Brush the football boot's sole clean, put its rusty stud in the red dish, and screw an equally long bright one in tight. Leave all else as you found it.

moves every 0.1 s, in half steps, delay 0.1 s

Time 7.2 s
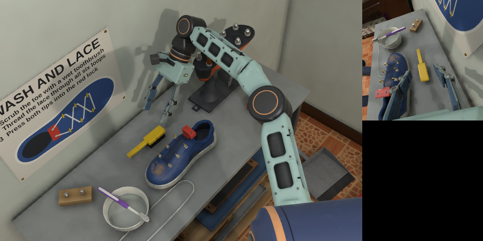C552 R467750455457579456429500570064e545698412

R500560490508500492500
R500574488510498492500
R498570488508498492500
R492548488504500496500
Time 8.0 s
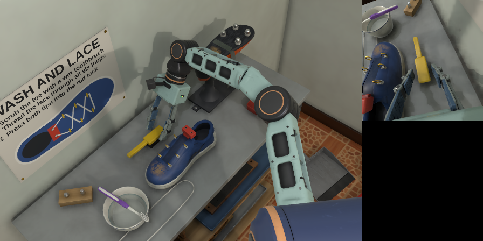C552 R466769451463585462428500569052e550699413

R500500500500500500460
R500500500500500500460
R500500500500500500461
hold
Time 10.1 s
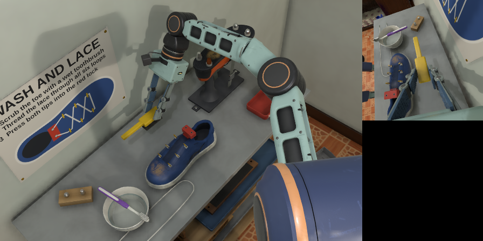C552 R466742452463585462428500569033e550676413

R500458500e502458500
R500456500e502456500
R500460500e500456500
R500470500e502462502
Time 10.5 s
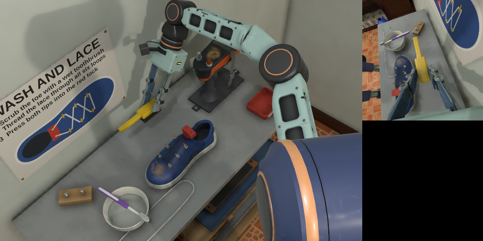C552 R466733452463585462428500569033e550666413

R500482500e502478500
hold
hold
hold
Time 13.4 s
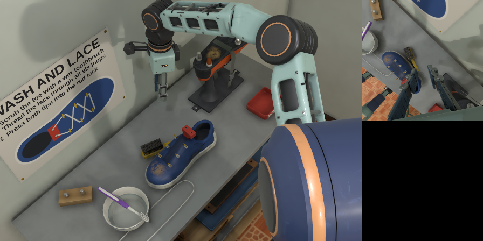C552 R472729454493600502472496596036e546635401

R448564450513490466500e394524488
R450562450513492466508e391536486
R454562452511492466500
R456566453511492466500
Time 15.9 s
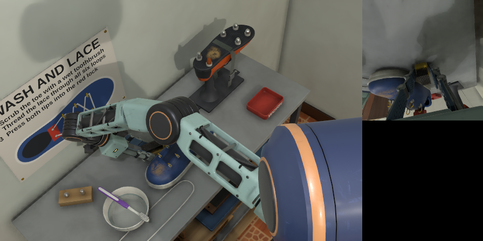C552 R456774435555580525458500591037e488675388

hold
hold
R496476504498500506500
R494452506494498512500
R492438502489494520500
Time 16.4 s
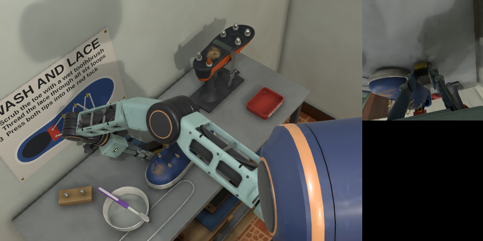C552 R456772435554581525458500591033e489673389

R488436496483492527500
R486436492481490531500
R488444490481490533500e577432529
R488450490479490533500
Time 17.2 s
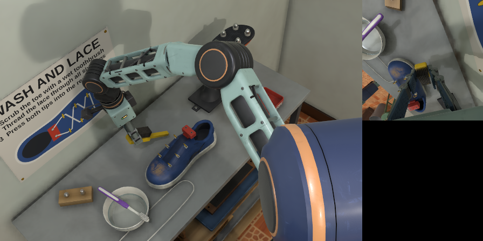C552 R451748432511599506444501583033e518644399

R488480492475488529500
R488482490475488529500e559526534
R486486490475490529500
R486488490475490529500
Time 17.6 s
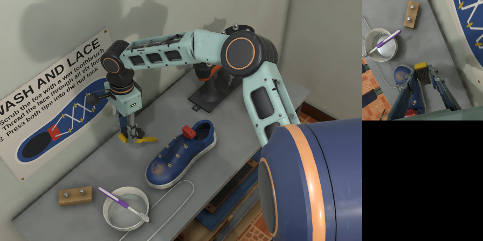C552 R448744430490599488436503577033e531646405

R486490490475492529500
R488492490475494529500
R488496490475494529500
R488498490475494531500
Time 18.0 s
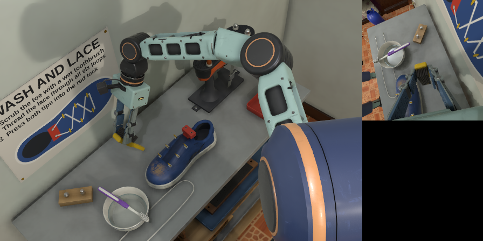C552 R445741428471590469431503572033e540655411

R488500490475496529500e535572521
R488502490475498527500
R488506490475498527500
R488506488475500527500
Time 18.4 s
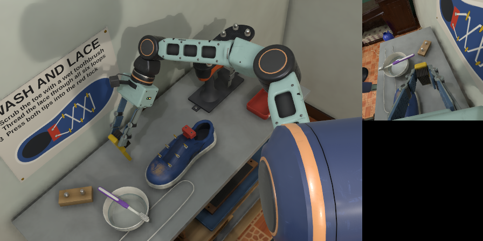C552 R442741426454575452428501570033e547670415

R488508490473500527500
R490508490475500525500
R490510490477500523500
R492506494483500519500
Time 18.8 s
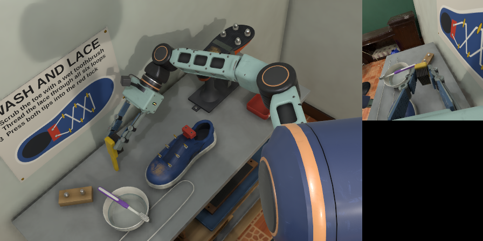C552 R439743424441553439428500569033e549685416

R494504496488500512500
hold
hold
hold
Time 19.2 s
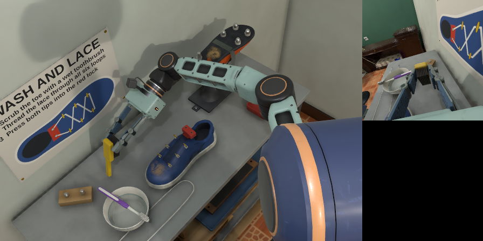C552 R438744423437541434428500569033e549693416

hold
R512512512
R525522523
R531520533504500494500e502506498
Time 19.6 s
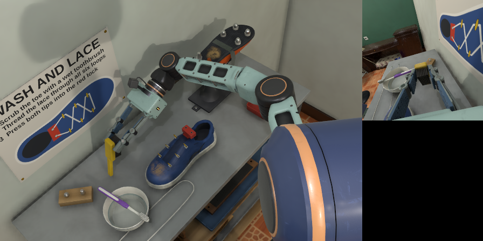C552 R440746424437541434428500569033e549694416

R535512537510500490500
R535508537514500488500
R537512539516500485500
R537518539517500483500
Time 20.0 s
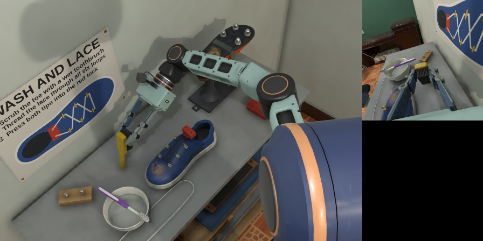C552 R447748432440550438428500569034e550692416

R537522539517500481500
R537524537519500481500
R533526535519500481500e502478502
R533528535519500481500
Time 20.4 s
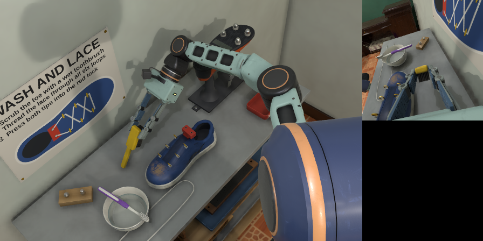C552 R455752440447565445428500569034e550686416

R531532533519500479500
R527534531521500479500
R525540527521500479500
R521538521519500481500
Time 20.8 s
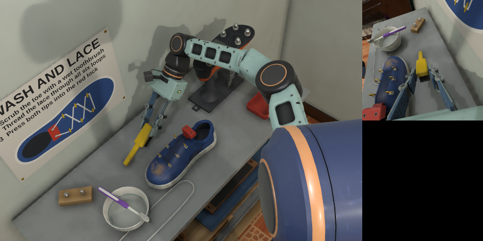C552 R462760447458579456428500569034e549682416

R517536515517500483500
R512530512514500488500
R508526508508500492500
R508526510506500494500
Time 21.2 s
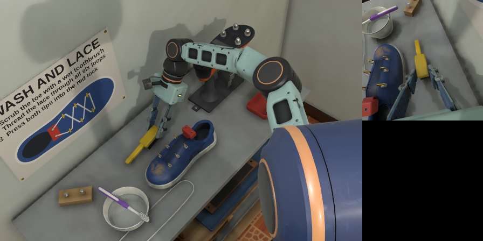C552 R465767451466587465428500569034e548679416

R508526510
R508528508e502524502
R506526508e502522500
R506522506
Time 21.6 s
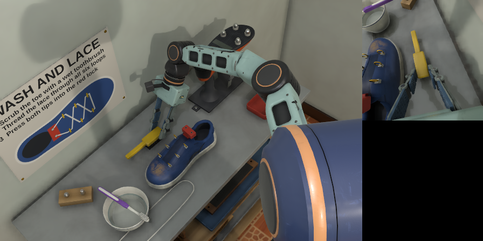C552 R467770452467588466428500569034e547681416

hold
hold
hold
R502508502
R502502502500500498510
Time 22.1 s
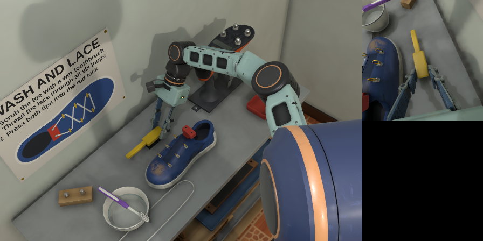C552 R467771453467588466428500569034e547682416

R502500502
hold
hold
R498498498
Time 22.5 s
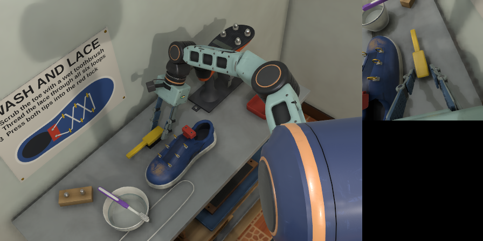C552 R467771453467588466428500569044e547682416

R494494494496500504500
R490490490492500508500
R490490490490500510500
R490490490490498510500
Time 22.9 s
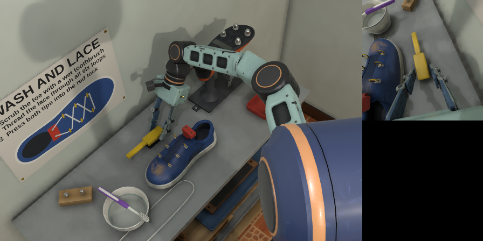C552 R466770452465586463428500569044e547683416

hold
hold
hold
R500500500500500500460
R500500500500500500460
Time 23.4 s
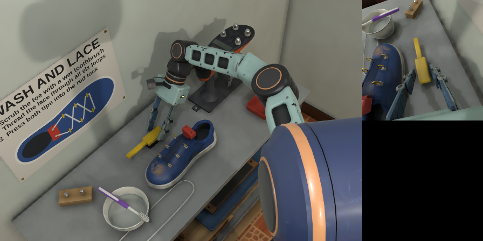C552 R465769451461583459427500569044e547685416

R500500500500500500460
R500500500500500500464
hold
hold
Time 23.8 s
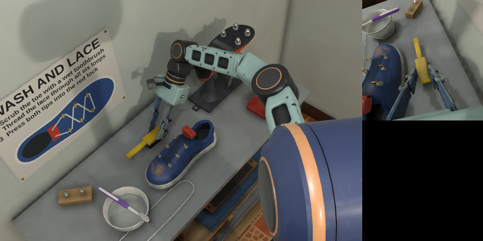C552 R465769451461583459427500569033e547685416

hold
hold
R500478502500504498500
R502452504502510496500
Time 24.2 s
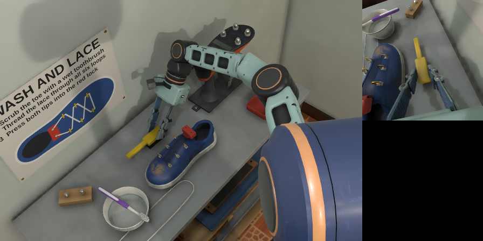C552 R465769451461583459427500569033e547685416

R512428510504520492500
R521414515502528490500e542426493
R525404521502532490500e544422487
R527404523504536490500e539414481
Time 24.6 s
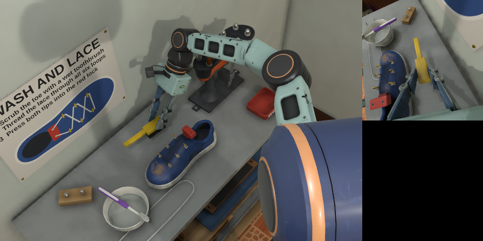C552 R467755453461586467438502579033e554671416

R529404523504538492500e535414477
R531406525504538492500e531420473
R537412533504538494500
R545420539504538496500
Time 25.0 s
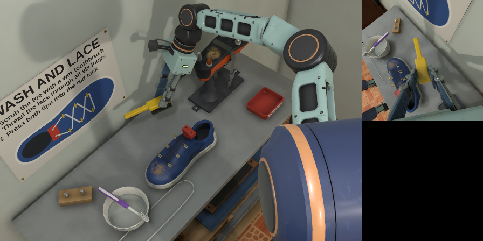C552 R474733458460590482464502593033e562652410

R556428548502540498500
R562436552502540498500e529458471
R566442558504540500500e531464473
R568446558504540502500e529466473
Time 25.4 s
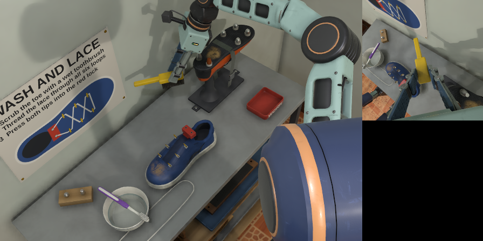C552 R485717468458591497493501600033e569640403

R568448558504540502500e525472475
R568450558504540504500
R568456560504540506500
R570468560504540508500
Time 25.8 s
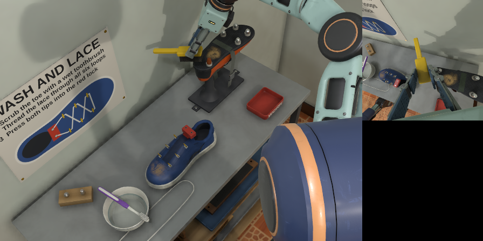C552 R500706481458590512524498597033e575633398

R570500560504542510500
R566534556506542512500e534506493
R554558546504536512500e536518499
R543566535504528510500
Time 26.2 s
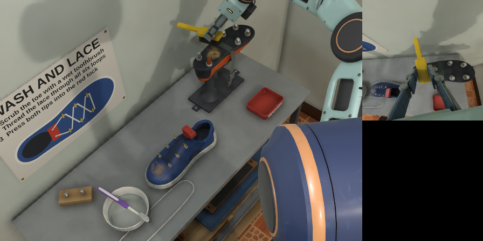C552 R515705494458586528553498585033e580632395

R523558519504520506500
R508542508502512504500
R500520502
R500508500
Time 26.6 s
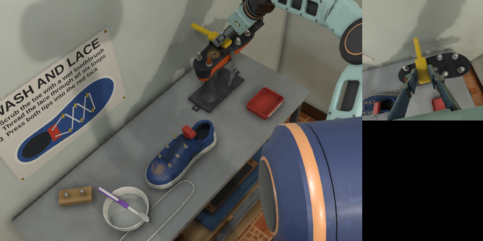C552 R521717499458583537566500575033e584635396

hold
R500500498
hold
R500502498
R500508496498500502500
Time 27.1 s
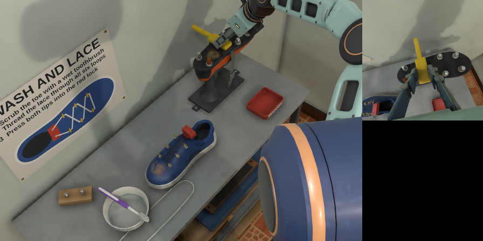C552 R521718499458583537566500575033e584635396

R500510494
R498510494
R498510494498500500500
R498510496
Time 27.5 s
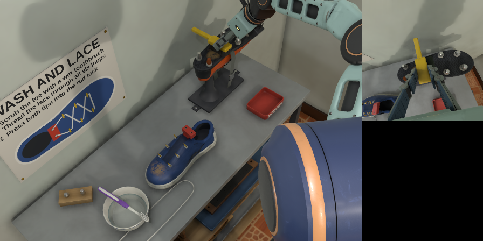C552 R521720498457583536566501575033e585636396

R500510498
R500510498
R500500500
hold
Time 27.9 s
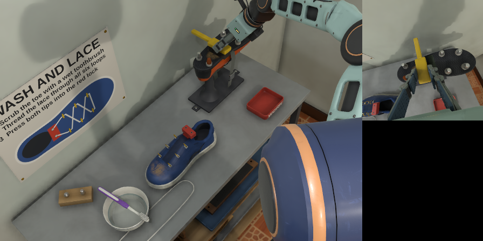C552 R521721498457583536566502575033e585636396

hold
hold
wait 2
R498500502
R488504508500500502500
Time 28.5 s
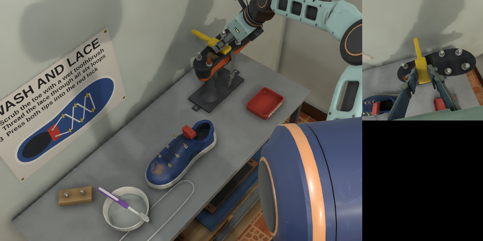C552 R521721498457583536566502575033e585636396

R479506519
R475506523498500500500
R477506521498500498500
R496508502500500500500
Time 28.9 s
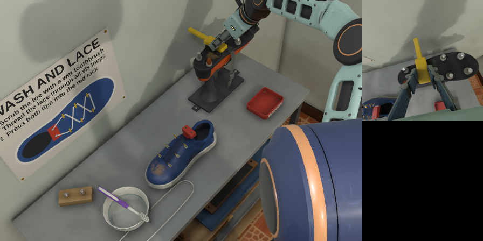C552 R517721501457583535566503575033e581639399

R515508483
R527508471500500500500
R523508473500500500500
R500508490
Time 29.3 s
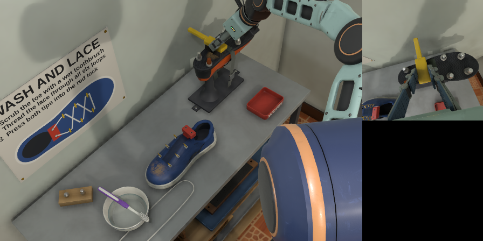C552 R519721499456582537566501575033e583637397

R480508507496500498500
R467508517498500496500
R468508515
R490508496
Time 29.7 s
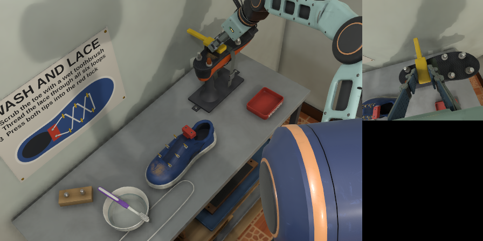C552 R516721500458583537566501575033e580636398

R509508480500500500500
R519508467500500500500
R519508469500500500500
R502508488
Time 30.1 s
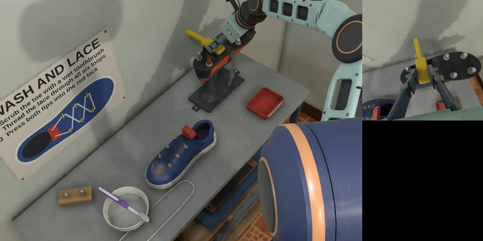C552 R516721497458582539566499575033e581633396

R480508509498498496500
R467508517
R470508515500500498500
R494508498
